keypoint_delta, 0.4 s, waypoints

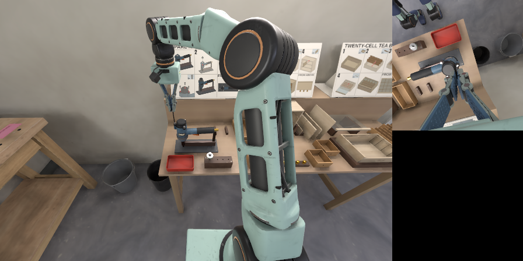R -107 359 521, 1 100 -1, -100 1 5, 3. Base. Camera 1472, 0 70 72, 100 0 0

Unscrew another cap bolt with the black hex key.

R497500502487500485514500514 B500500500
